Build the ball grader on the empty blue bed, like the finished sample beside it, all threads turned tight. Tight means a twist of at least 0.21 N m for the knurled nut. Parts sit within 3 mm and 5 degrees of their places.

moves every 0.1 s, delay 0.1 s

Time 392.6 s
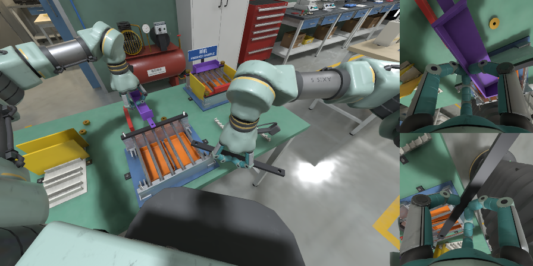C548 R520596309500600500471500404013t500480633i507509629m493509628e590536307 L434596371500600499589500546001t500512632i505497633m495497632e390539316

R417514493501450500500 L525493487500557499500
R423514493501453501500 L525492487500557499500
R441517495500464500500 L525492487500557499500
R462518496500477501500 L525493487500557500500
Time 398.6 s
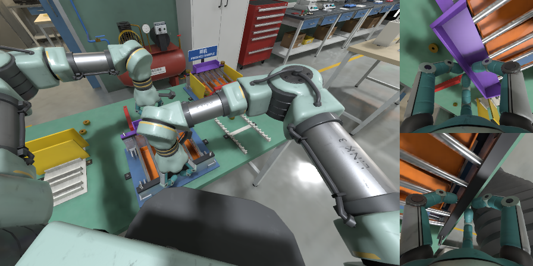C548 R481616307506600500548497412029t500473633i516513631m484513630e546543315 L452604363499600502548503412020t500521633i514491633m486491632e397537320

Ri504500501m496500502
hold
hold
R501492499m499500500 L500490499t500508501i508496500m493496501
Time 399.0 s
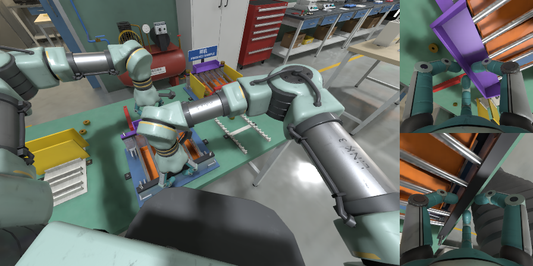C548 R481616307506600500548497412033t500475633i521513632m479513632e546543315 L452604363499600502548503412021t500519632i516491633m484490632e397537320

R501480500 L500476499501499501500
R509467507 L490467505501489500500m494497500
R523459519 L473469515500471499500
R538460531 L454486525500453498500i501499500
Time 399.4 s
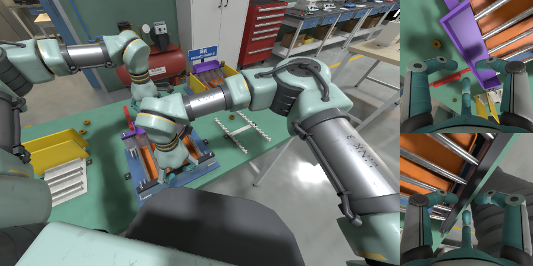C548 R482610309506600500548497412034t500475633i521513632m479513633e546540315 L451597364498600503553503415036t500526633i523487633m478487633e397535319

R547468541 L441510533499440498500
R546482540 L435530536499434499500
R537496531 L433542537499432499500
R524503519500500499500 L434547535500434500500
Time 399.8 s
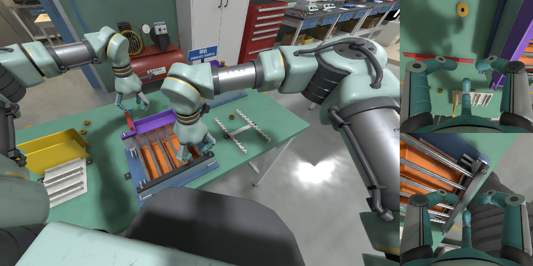C548 R498601322506600500548497412034t500475633i521513632m478513633e563531313 L429602377500600500597500477038t500527633i524486633m477487632e391540317

L437549533500437500500
L447547527500447500500
L463541519501462500500
L479529511501477501500
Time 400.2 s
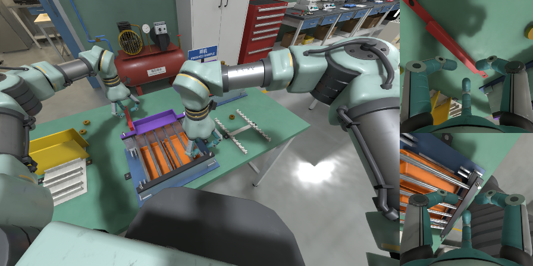C548 R501602325507600500548496412034t500475633i521513632m478513633e565531312 L412617386500600499594500535038t500527633i524486633m477487632e392548318

L491515504
hold
hold
hold
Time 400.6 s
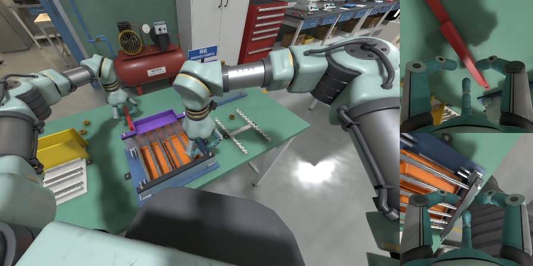C548 R501602325507600500548497412034t500475633i521513632m478513633e565531312 L408623388500600500588500548038t500527633i524486633m477487632e394553319

hold
L501499499
L501500499
L501508499
L501517498
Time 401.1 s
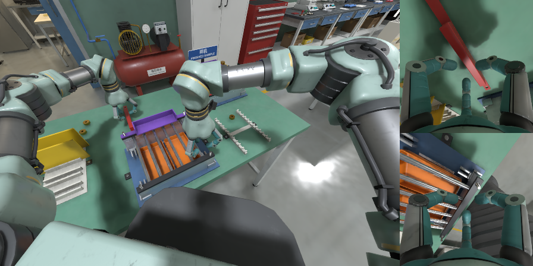C548 R501602325507600500548496412034t500475633i521513632m478513633e565531312 L408624388500600500588500548038t500527633i524486633m477487632e394553319

L501523498
L501523498
L501515498500500499500
hold
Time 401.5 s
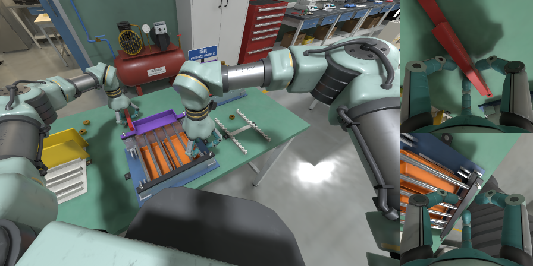C548 R501602325507600500548496412034t500475633i521513632m478513633e565531312 L408631388500600499588501548038t500527633i524486633m477487632e395556320

hold
Lt500495500i496502500m503502500
R501499499 L500498499t500487500i489506500m510506500
Lm510506500
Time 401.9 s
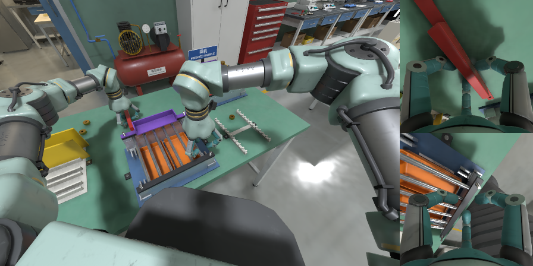C548 R501602325507600500548496412034t500475633i521513632m478513633e565531312 L408632388501600499588500548029t500522633i520488633m480488633e395558320

Lt500501499i499501499m501501499
Lt500498495i495505494m505505494
Lt500491491i488509488m511509488
Lt500487491i486510487m514510488
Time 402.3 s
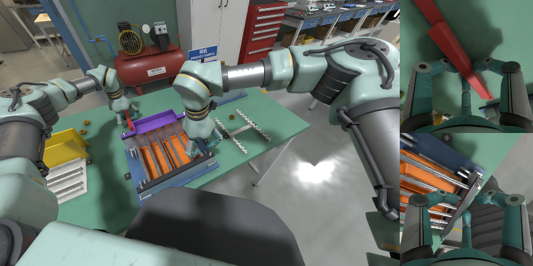C548 R501602325507600500548496412034t500475633i521513632m478513633e565531312 L408632388501600499588500548020t500521632i514490630m486490630e395558320

Li490509492m510508492
Lt500484491i493511495m508510495
L501497498i495511496m505511496
Lt500483490
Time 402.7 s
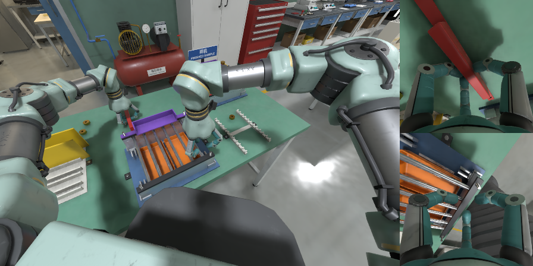C548 R501602325507600500548496412034t500475633i521513632m478513633e565531312 L408632388500600499588500548014t500520633i508491628m492491628e395558320

hold
Li496512494m504512494
L500490498
L501475498t500484488i497513494m503512494
L501456499
L502441498i498513495m502513495
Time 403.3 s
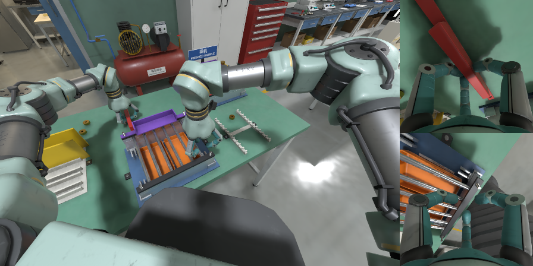C548 R501602325507600500548496412034t500475633i521513632m478513633e565531312 L408628388500600499588500548013t500521633i508491629m492491629e394555319

L501431498
L501428498i500513496m501513496
L501432498
L501443498i501512496m499512496
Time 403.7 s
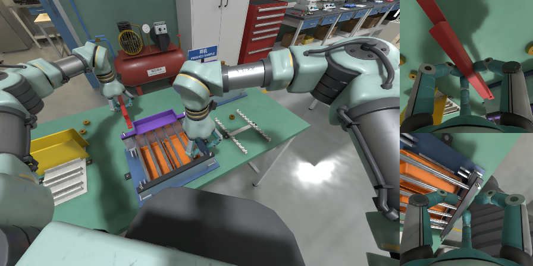C548 R501602325507600500548496412034t500475633i521513632m478513633e565531312 L407610388500600500588500548013t500521633i508492629m492492629e393546319

L502458498t500484488i502512497m498512497
L501476499i503512497m497512497
hold
hold
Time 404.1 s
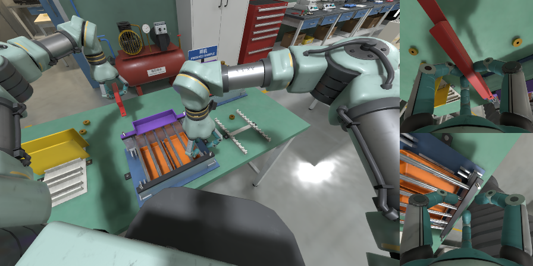C548 R501602325507600500548496412034t500475633i521513632m478513633e565531312 L408594388501600500588500548014t500521633i508492629m492492629e394538319

L501497498
hold
hold
Rt500493506i506503506m494503506
Rt500480512i521512514m479512514
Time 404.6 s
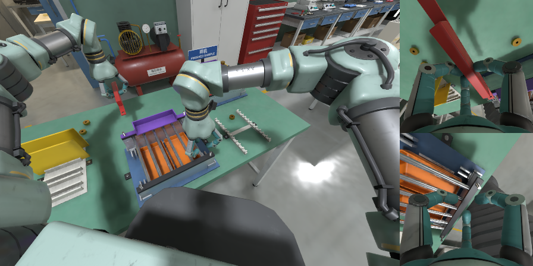C548 R501602325507600500548496412036t500474634i522513634m477513634e565531312 L408594388500600499588500548014t500521633i508492629m492492629e395537318

Rt500458515i534519515m466519515
Rt500457508i539522508m462522508
Rt500468502 Lt500483487m497512497
Rt500482498i518510498m482510498
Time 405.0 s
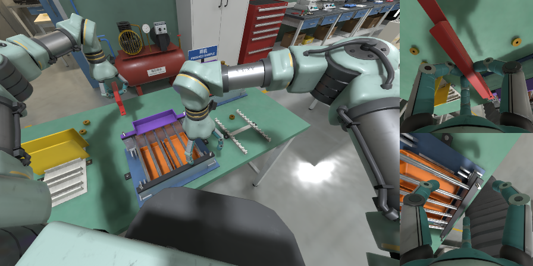C548 R501602325507600500548496412129t500427648i563536648m438536648e565531312 L408594388500600499588500548014t500521633i508492629m492492629e395537318

hold
Rt500496499
Lt500485491i493507492m507507492 B500500501
B500500510
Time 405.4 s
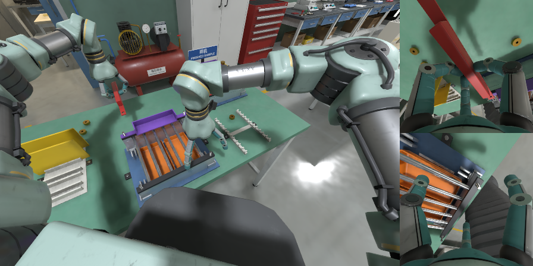C548 R501602325507600500548496412142t500418647i571541647m429541647e565531312 L408594388500600499588500548014t500521633i508492629m492492629e395537318

B500499525
B500499542
B500499556
B499499565
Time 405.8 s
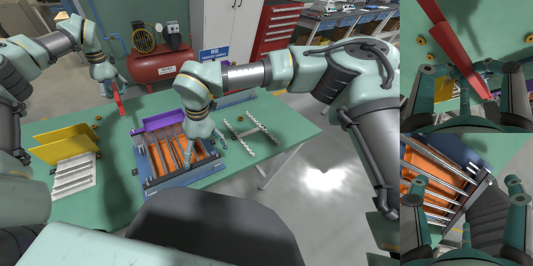C548 R500602325507600500548496412142t500418647i571541647m429541647e564531312 L407594388500600499588500548014t500520633i508491629m492491629e394537318

Li493509492m506509492 B499498568
B499498564
B500499556
B500499544
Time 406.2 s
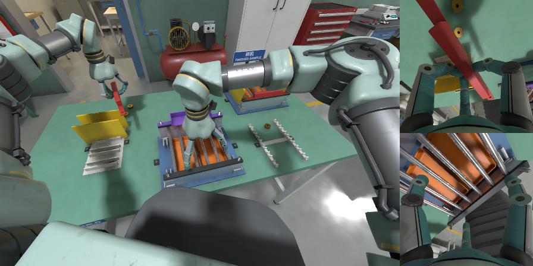C548 R501602325507600500548496412142t500418647i571541647m429541647e565531313 L408594388501600500588500548014t500520633i508491629m492491629e395537319

B500499528
hold
hold
hold
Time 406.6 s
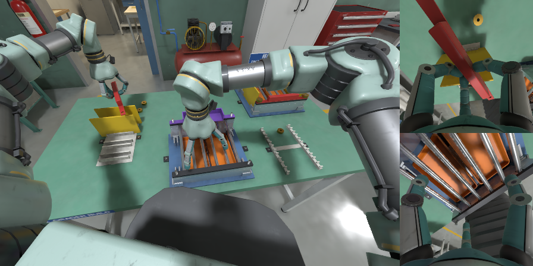C548 R501602325507600500548496412142t500418647i571541647m429541647e565531312 L408594388501600499588500548014t500520633i508491629m492491629e395537318

hold
hold
R512495504501505500500t500502500i498499500m502499500 L512494489500506500500
R527490511501511501500t500510500i491495500m509495500 L526490480500513500500
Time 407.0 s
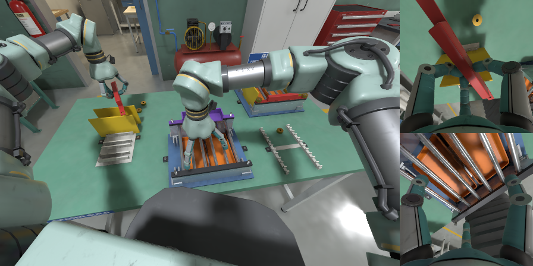C548 R501602325507600500547497412142t500419647i571541647m429541647e566531312 L408594388500600499588500547014t500520633i508491629m492491629e394537318

R548484521501519501500t500512500i490494500m510494500 L545485467500523500500
R562481527501525501500t500510499i491495499m509495499 L559483457501530500500
R572484532502530501500t500507499i491495499m509495499 L568483449500535500500t500485490i493510492m507510492
R576490534502532501500t500506500i490495500m509495500 L571486446500538500500
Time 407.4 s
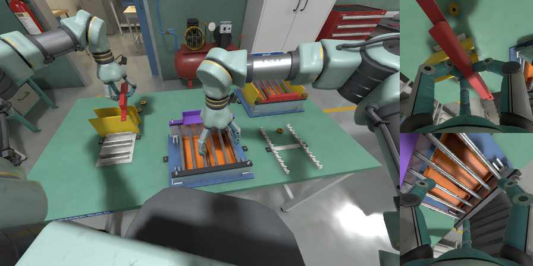C548 R519597333505600500523498403119t500432646i558533646m442533647e581529308 L425590376500600500598500518013t500520633i508491629m492491629e390534314

R578501535502532501500t500505500i489494500m510494500 L572489445500539500500
R578510535502532501500t500506500i489494500m511494500 L572492445500539499500
R577518535502532501500t500507500i490494500m510494500 L573495445499539499500
R577522535502532501500t500508500i490494500m510494500 L574498444499539499500
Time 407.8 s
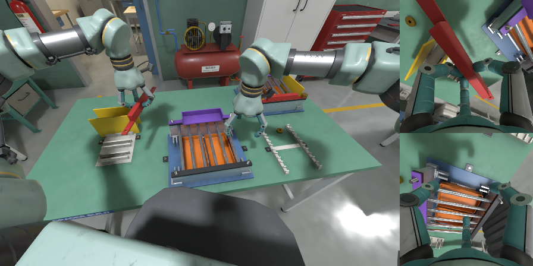C548 R541598344504600500491500400097t500439647i547527646m453527647e594530303 L445587360500600501598500479013t500520633i508491629m492491629e391532315

R577524535501532502500t500508500i489494500m510494500 L574502444499539500500
R577525535501532501500t500509500i490494500m510494500 L574506444499539500500
R576527534501531501500t500509500i490494500m511494500 L573509445500539500500
R574528533501531501500t500510500i490494500m511494500 L573513445499539499500
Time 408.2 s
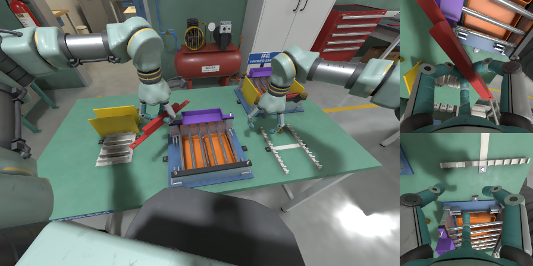C548 R569608358501600499451500413069t500451647i534520647m466520647e605539298 L472589340499600500576501435013t500520633i508491629m492491629e404530323

R571531532501530501500t500512500i496497500m505498500 L572516446499539499500
R566532529501527501500t500512500i496497500m505497500 L572519446499538499500
R550531522501521500500t500512500i497498500 L569521448499537499500
R533526514501514500500t500502499i495498499m505497499 L564522451500534499500
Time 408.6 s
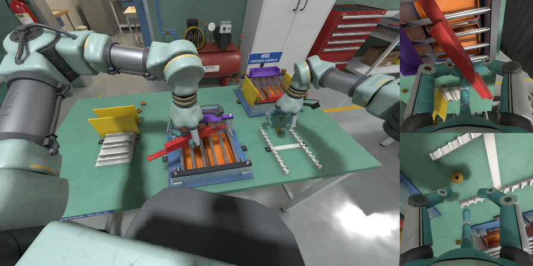C548 R591619368500600499426499432049t500465647i527515647m473516647e605549299 L496596323499600500540500409013t500520633i508491629m492491629e427531332

R516516507t500509497i485492495m514492495 L549523462500526499500
R506507502t500502500i498499500m502499500 L532523474500517499500
Rt500509498i492495497m508495497 L515517486499509499500i494511493m507509492
Rt500500501i507504502m493504502
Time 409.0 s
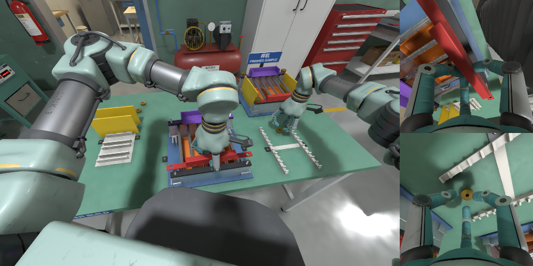C548 R595623370499600500422499437034t500471645i520511645m480511645e603552300 L509603313500600500517500401013t500520633i508491629m492491629e443536335

hold
hold
Rt500499501i503502501m497502501 L500498499
hold
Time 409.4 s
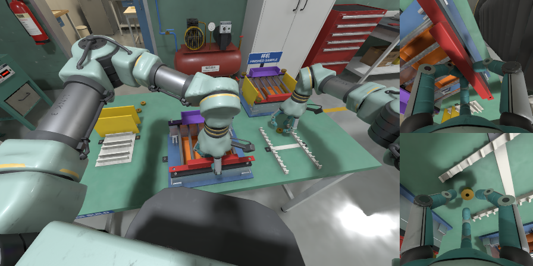C548 R596623370500600500422500437042t500471646i525515646m475514646e603552300 L509604312500600500516500401013t500520633i508491629m492491629e444536336

hold
R498498499
R497497499 L499498500
hold
R497498498
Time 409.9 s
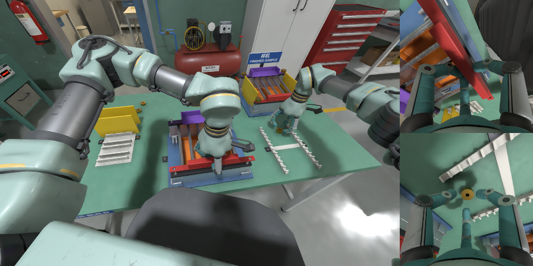C548 R595623370500600500422500437043t500471647i525515646m474515647e603552301 L510604312500600500516499401013t500520633i508491629m492491629e444536336

hold
hold
hold
R499498498 L498500499
R500498496 L498502499501500500500
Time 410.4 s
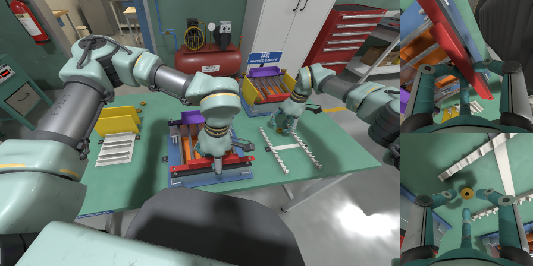C548 R595623370500600500422500437043t500471647i525515646m474515647e603552301 L510604313500600500516499401013t500520633i508491629m492491629e444536336

R500499496 L497504499
R500501496 L498504499
R499503498 L499504499i495512494m508508492
R499505498 L499504499
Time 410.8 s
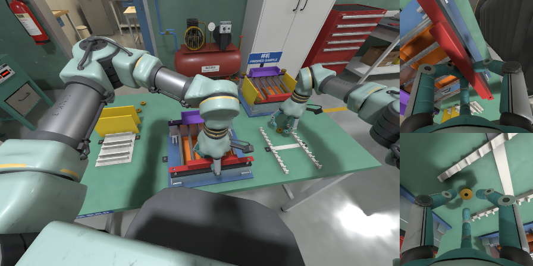C548 R595623370500600500422500437043t500471647i525515646m474515647e604552300 L509606313500600500516500401013t500520633i508491629m492491629e444537336

R499505499 L499504499i495512493m507509492
R499505498 L499505499m505509494
R499505498 L499505499
R499505498 L499505498
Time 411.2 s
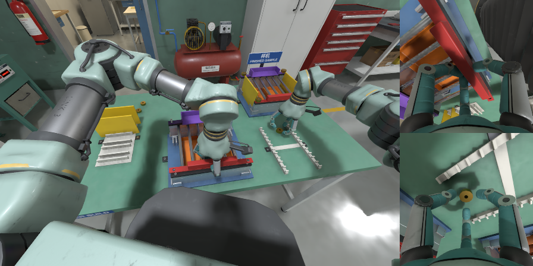C548 R595626369500600500422500437043t500471647i525515646m474515647e604554300 L509608313500600500516500401013t500520633i508491629m494491628e444539336

R499505499 L499505499
R499505499 L499505499i496512494m504508495
R498505499 L499505499
R498505498 L499504499
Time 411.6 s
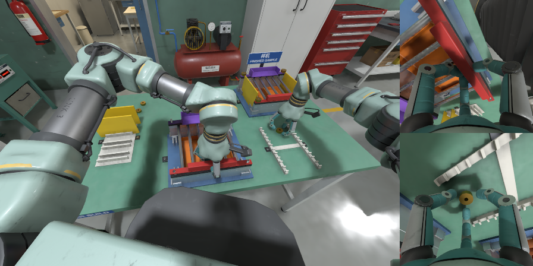C548 R595628370500600500422500437043t500471647i525515646m474515647e604555300 L509610313500600500516500401013t500520633i508491629m494491628e444540336

R499504498 L499503499
hold
L499500499
hold
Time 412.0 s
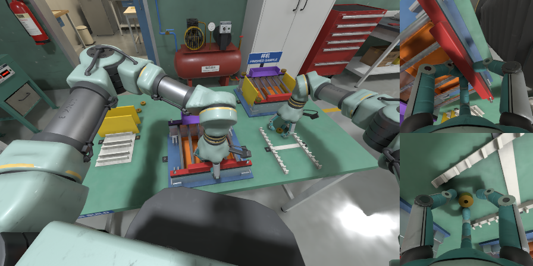C548 R595630369500600500422500437043t500471647i525515646m474515647e603556300 L509612313500600500516500401013t500520633i508491629m494491628e444541336

hold
Rt500504500i497498500m503498500 L499499499t500489493i496506496m503505496
Rt500512500i490494500m510494500 Lt500496498i499503499m501502499
Rt500505499i493496498m507496498 Lt500501500i501500500m499500500
Rt500502500i499499500m502499500 Lt500502500i502499500m498499500
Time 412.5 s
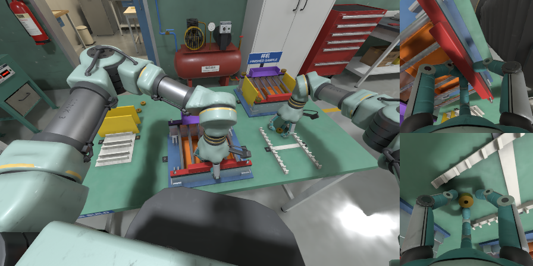C548 R595630370500600500422500437030t500478647i520512647m479512647e603556300 L509612313500600500516500401013t500521633i508491629m494491628e444541336

Rt500502500i498499500m501500500 Lt500503499i503498500m497498500
Rt500511496i489493495m512493495 Lt500504499i504498500m496498500
Rt500519491i478487487m523487487 Lt500505500i510497502m490497503
Rt500522488i473484482m528484482 Lt500502500i510498503m489498503
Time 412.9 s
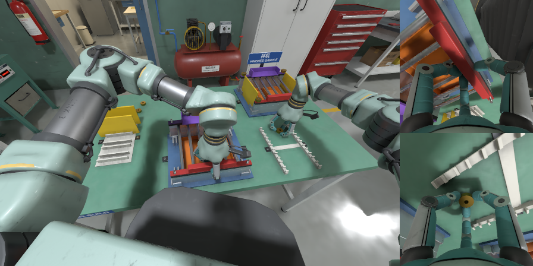C548 R595630369500600500422500437024t500480646i517510646m483510646e603556300 L509612313500600500516500401021t500525632i511489629m490489628e444541336

Ri474485483m526485483 Lt500499500i508499503m491499503
Lm494500502
Li502500501
Ri476485484 Lm498500501
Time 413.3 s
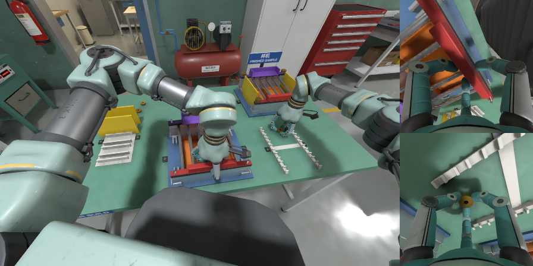C548 R595630369500600500422500437022t500481646i516510645m484510645e603556300 L509612313500600500516500401032t500525632i520488632m480488632e444541336

R499496499 L499497499i501500500
R499484498 L499484499
R498472498 L499469499
R499463498m524484483 L499459499
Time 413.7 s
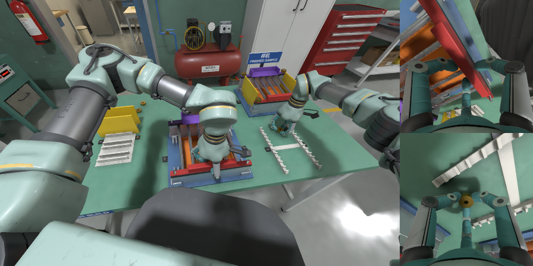C548 R595626369500600500422500437022t500481646i516510645m484510645e604554300 L509608313500600500516500401033t500525632i521488632m479488632e444538336

R499464498 L499460499
R499474498 L499471499
hold
hold
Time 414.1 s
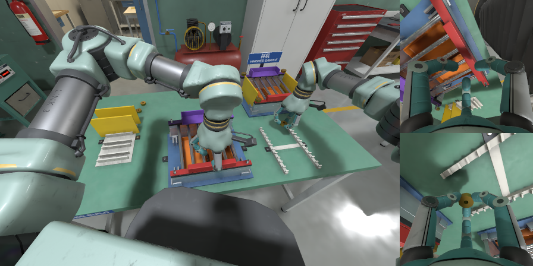C548 R595617370500600500422500437022t500481646i516510645m484510645e605548300 L509598313500600500516500401033t500525632i521488632m479488632e443531335

hold
hold
hold
Lt500502502i502499502m498499502
Ri477484484m524484483 Lt500513510i513493511m487493511
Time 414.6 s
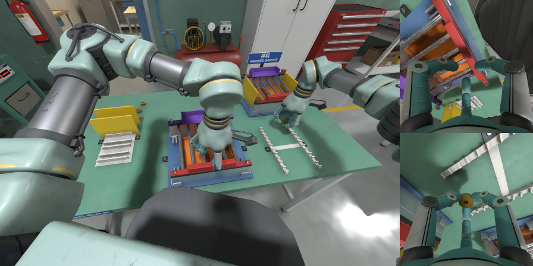C548 R595617369500600500422500437022t500481646i516510645m484510645e605548300 L509597313500600500516500401034t500525633i521487633m478487633e443531334

Lt500534516i531483516m469482516
Lt500548512i541477512m460477512
Li536479503m464479503
Lt500524498i522487498m478487498
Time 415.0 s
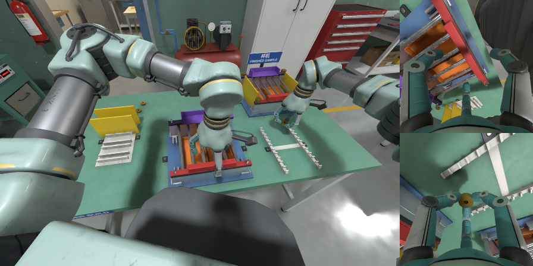C548 R595617369500600500422500437022t500481646i516510645m484510645e605548300 L509597313500600500516500401125t500571649i561465649m439465649e443531334

Lt500511498
hold
hold
B498503495
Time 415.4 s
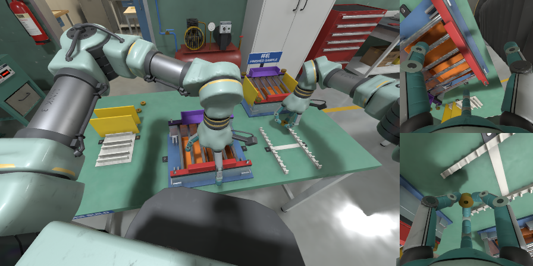C548 R595617369500600500422500437022t500481646i516510645m484510645e605548300 L509597313500600500516500401142t500582647i571459647m429459647e443531334

B494513481
B489526463
B486535451
B486536450
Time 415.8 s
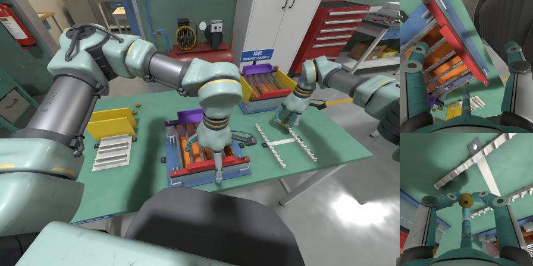C548 R594618369500600500422499437022t500481646i516509645m484510645e603548299 L508597312500600500516500401142t500582647i571459647m429459647e441531334

B488529459
B493517476
B495509486
B492512479
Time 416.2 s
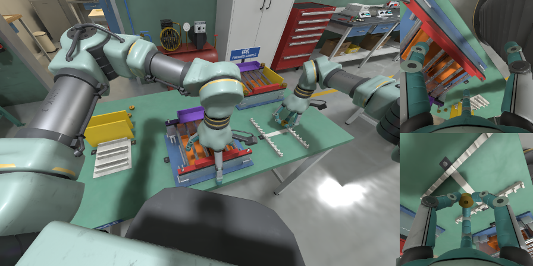C548 R596617370500600500422500437022t500481646i516509645m484510645e606548300 L510597313501600500516500401142t500582647i571459647m429459647e444531335

Rt500522488i477483484m524483483 B485523462
B481533450
B480534451
B484527462
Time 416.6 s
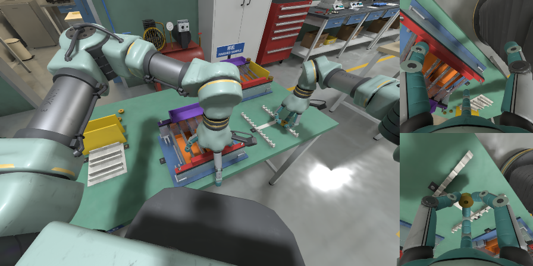C548 R594617369499600500422500437022t500481646i516509645m484509645e604548302 L508597312500600500516500401142t500582647i571459647m429459647e441531334

B491514480
hold
L508501503
hold
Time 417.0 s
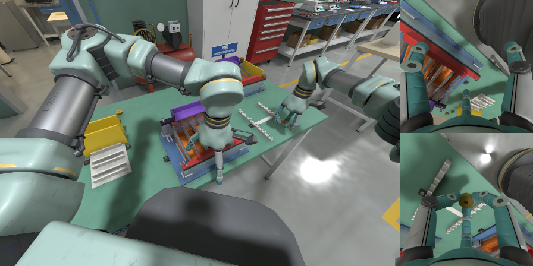C548 R596618370500600500422499437022t500481646i516509645m484509645e604549300 L510598313500600500516500401142t500582647i571459647m429459647e444531334

hold
hold
hold
hold
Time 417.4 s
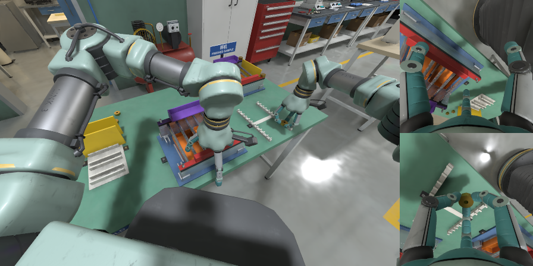C548 R595617369500600500422500437022t500481646i516509645m484509645e605548300 L509597313500600501516500401142t500582647i571459647m429459647e443531335

hold
hold
hold
hold
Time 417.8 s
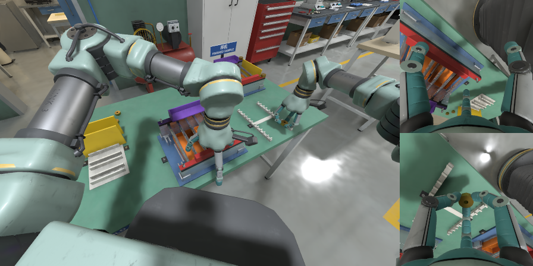C548 R595617369500600500422500437022t500481646i516509645m484509645e604548299 L509597313500600500516500401142t500582647i571459647m429459647e443531334

hold
L487495506500495500500t500497500i498501500m502501500
L474490516500488500500t500489500i491505500m509505500
L455485528500479500500t500489500i490506500m510506500
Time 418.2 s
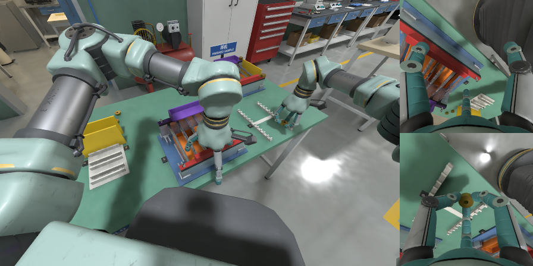C548 R595617369500600500422500437022t500481646i516509645m484509645e604548300 L506596315500600500520500402139t500578647i567461647m433461647e439530334

Ri478483485m523482483 L440483537500472500500t500490499i490505499m509506499
L430482543500468500500t500493499i491505499m509505499
L426483546500466500500t500494500i490506500m510506500
L425486546500465500500t500495500i489506500m511506500
